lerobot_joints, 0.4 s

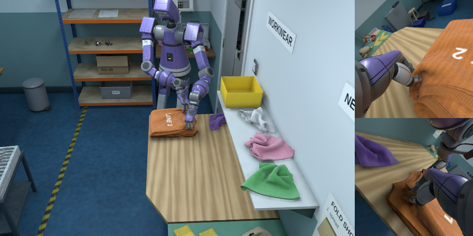R joints 52 -9 -88 70 12 -53 52, 366 253 857, 7 6 -100, 74 66 9, 1, tips 12 34 125, 22 49 125, 9 51 126, -13 45 120. L joints 41 32 -25 61 36 -51 6, 560 336 856, -4 0 -100, -100 -2 4, 0, tips 26 -36 125, 21 -53 126, 4 -45 124, -13 -47 121. Torso joints 539. Base. Camera 2272 859 2141, -78 -28 -56, -34 94 1
{"right_j1.pos": 52.2, "right_j2.pos": -8.8, "right_j3.pos": -88.2, "right_j4.pos": 70.2, "right_j5.pos": 12.3, "right_j6.pos": -52.9, "right_j7.pos": 51.8, "right_grip.pos": 1, "right_thumb_x.pos": 12.0, "right_thumb_y.pos": 34.5, "right_thumb_z.pos": 124.7, "right_index_x.pos": 21.6, "right_index_y.pos": 49.2, "right_index_z.pos": 125.3, "right_middle_x.pos": 8.7, "right_middle_y.pos": 51.1, "right_middle_z.pos": 125.8, "right_ring_x.pos": -12.6, "right_ring_y.pos": 45.2, "right_ring_z.pos": 120.3, "left_j1.pos": 41.1, "left_j2.pos": 31.9, "left_j3.pos": -25.4, "left_j4.pos": 60.6, "left_j5.pos": 36.3, "left_j6.pos": -51.0, "left_j7.pos": 5.9, "left_grip.pos": 0, "left_thumb_x.pos": 25.5, "left_thumb_y.pos": -35.9, "left_thumb_z.pos": 124.8, "left_index_x.pos": 21.5, "left_index_y.pos": -52.8, "left_index_z.pos": 126.4, "left_middle_x.pos": 4.2, "left_middle_y.pos": -45.0, "left_middle_z.pos": 123.7, "left_ring_x.pos": -12.8, "left_ring_y.pos": -46.9, "left_ring_z.pos": 121.2, "t1.pos": 538.5, "forward.pos": 0.0, "left.pos": 0.0, "turn_left.pos": 0.0}

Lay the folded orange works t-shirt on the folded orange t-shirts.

{"right_j1.pos": 51.1, "right_j2.pos": -10.0, "right_j3.pos": -88.5, "right_j4.pos": 67.2, "right_j5.pos": 11.4, "right_j6.pos": -51.0, "right_j7.pos": 52.0, "right_grip.pos": 0, "right_thumb_x.pos": 20.7, "right_thumb_y.pos": 77.7, "right_thumb_z.pos": 101.5, "right_index_x.pos": 17.6, "right_index_y.pos": 23.6, "right_index_z.pos": 111.7, "right_middle_x.pos": 4.7, "right_middle_y.pos": 38.2, "right_middle_z.pos": 118.6, "right_ring_x.pos": -11.6, "right_ring_y.pos": 41.9, "right_ring_z.pos": 118.6, "left_j1.pos": 41.3, "left_j2.pos": 31.3, "left_j3.pos": -25.5, "left_j4.pos": 57.9, "left_j5.pos": 36.6, "left_j6.pos": -49.6, "left_j7.pos": 5.0, "left_grip.pos": 0, "left_thumb_x.pos": 21.3, "left_thumb_y.pos": -78.4, "left_thumb_z.pos": 101.3, "left_index_x.pos": 18.1, "left_index_y.pos": -23.9, "left_index_z.pos": 111.2, "left_middle_x.pos": 5.2, "left_middle_y.pos": -36.4, "left_middle_z.pos": 118.2, "left_ring_x.pos": -12.7, "left_ring_y.pos": -46.8, "left_ring_z.pos": 121.1, "t1.pos": 538.5, "forward.pos": 0.1, "left.pos": -0.1, "turn_left.pos": 0.0}
